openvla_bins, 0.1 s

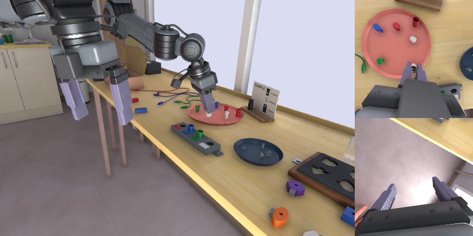R -138 -8 379, 10 89 45, 93 8 -36, 94. L 109 -35 707, 31 82 48, 29 40 -87, 15. Base. Camera 312, 1 -91 -41

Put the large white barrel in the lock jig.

128 128 128 128 128 128 255 127 132 119 128 149 137 26 128 128 128
